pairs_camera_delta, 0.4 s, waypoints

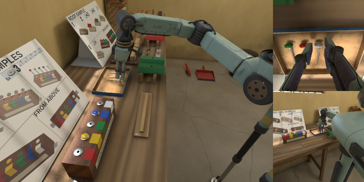R -74 -82 790, -13 76 63, -17 61 -77, 24. Base. Camera 479, 1 -78 -62

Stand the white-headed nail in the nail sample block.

position x=-1 y=+21 z=+16 rotation rx=+0.0 ry=+0.4 rz=+0.3 | base forward=+0 left=+0 turn_left=+0.0
